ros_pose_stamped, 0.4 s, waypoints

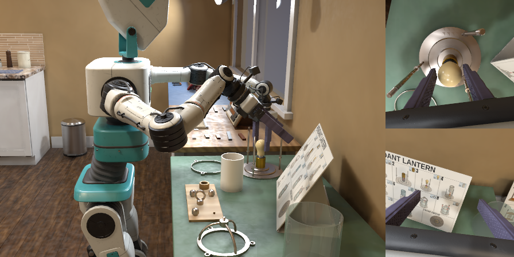R 562 -292 326, 76 -5 -64, -7 -100 0, 128. L 621 196 117, 0 1 -100, 51 -86 0, 59. Base. Camera 182 -1510 682, 8 96 -27, 100 -8 1
right_pose: {position: {x: 0.5620, y: -0.2918, z: 0.3258}, orientation: {x: 0.906, y: -0.031, z: 0.423, w: 0.013}}
right_gripper: {position: 0.1280}
left_pose: {position: {x: 0.6212, y: 0.1960, z: 0.1169}, orientation: {x: -0.964, y: -0.267, z: -0.002, w: 0.002}}
left_gripper: {position: 0.0591}
base: {forward: 0.0000, left: 0.0000, turn_left: 0.000}

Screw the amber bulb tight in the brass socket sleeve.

right_pose: {position: {x: 0.5619, y: -0.2917, z: 0.3256}, orientation: {x: 0.906, y: -0.031, z: 0.422, w: 0.013}}
left_pose: {position: {x: 0.6216, y: 0.1954, z: 0.1170}, orientation: {x: -0.769, y: -0.639, z: -0.001, w: 0.003}}
base: {forward: -0.0001, left: 0.0000, turn_left: 0.000}
